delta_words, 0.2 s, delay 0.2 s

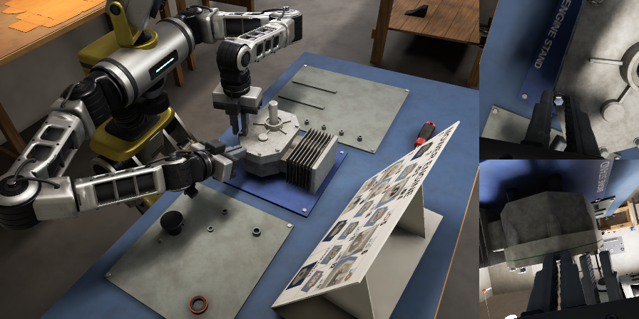R -48 642 713, 61 37 70, -76 0 65, 5. L -45 630 781, 0 100 -1, 94 0 -33, 15. Base. Camera 1577, -5 68 73, 100 7 0

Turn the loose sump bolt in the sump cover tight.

R right 1 down 1 away 3 tipaway 0 open 2 L right 1 away 1 ccw 2 open 9 B500500500
